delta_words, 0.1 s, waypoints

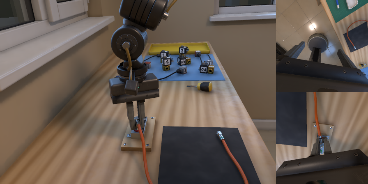R -23 319 529, 0 100 0, -97 0 -22, 12. L 347 64 181, 0 100 0, -60 0 80, 110. Camera 370, -3 40 91, 100 6 0

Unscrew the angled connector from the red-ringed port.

R left 1 away 1 cw 13 open 6 L left 1
